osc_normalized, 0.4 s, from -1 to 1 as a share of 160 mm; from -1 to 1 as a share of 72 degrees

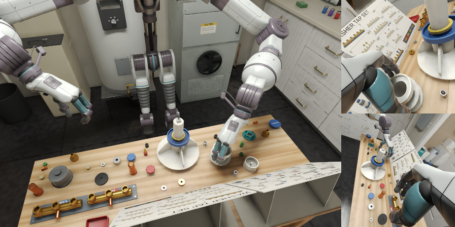R 527 -354 334, 0 1 -100, 53 85 1, 49, tips 21 23 153, 34 93 155, 9 93 155. L 639 184 99, 0 0 -100, -70 71 0, 94, tips 21 -1 153, 33 -116 155, 9 -115 155. Camera 1079 -138 835, -68 15 -72, 23 97 -2

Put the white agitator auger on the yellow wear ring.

[0.000, 0.000, 0.000, 0.000, 0.000, 0.000, 0.17, 0.000, 0.000, 0.000, 0.000, 0.000, 0.000, 0.000, 0.000, 0.000, 0.000, 0.000, 0.000, 0.000, 0.000, 0.000, -0.30, 0.001, -0.040, 0.000, 0.000, 0.031, 0.000, 0.000, 0.037, 0.000]
